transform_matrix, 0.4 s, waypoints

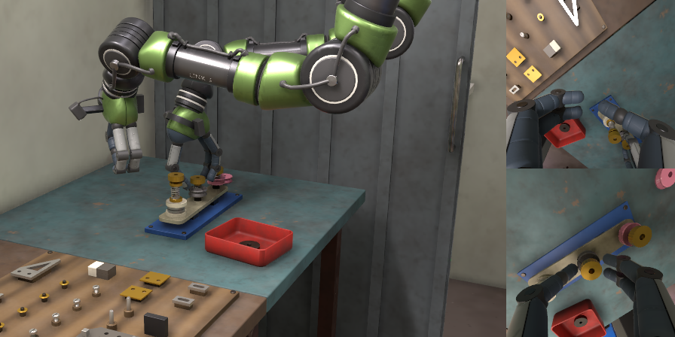R 569 -28 79, -8 -16 -98, -44 -88 18, 36, tips 0 -27 145, 12 26 147, -12 26 147. L 600 199 154, 0 0 -100, 73 -68 0, 19, tips 0 19 130, 12 -17 130, -12 -17 131. Base. Camera -99 1277 560, 37 -88 -30, -92 -39 2
right matrix: 0.894 -0.439 -0.085 0.569 -0.447 -0.879 -0.163 -0.028 -0.003 0.184 -0.983 0.079; gripper: 0.036; thumb: 0.000 -0.027 0.145; index: 0.012 0.026 0.147; middle: -0.012 0.026 0.147
left matrix: 0.679 0.734 0.000 0.600 0.734 -0.679 0.001 0.199 0.001 -0.001 -1.000 0.154; gripper: 0.019; thumb: 0.000 0.019 0.130; index: 0.012 -0.017 0.130; middle: -0.012 -0.017 0.131
base: 0.000 0.000 0.000

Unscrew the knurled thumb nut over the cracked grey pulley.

right matrix: 0.705 -0.698 -0.126 0.570 -0.709 -0.694 -0.126 -0.025 0.001 0.178 -0.984 0.079; gripper: 0.013; thumb: 0.000 -0.013 0.143; index: 0.012 0.013 0.145; middle: -0.012 0.013 0.145
left matrix: 0.683 0.731 0.001 0.600 0.731 -0.683 0.000 0.200 0.000 0.001 -1.000 0.153; middle: -0.012 -0.017 0.130
base: 0.000 0.000 -0.001
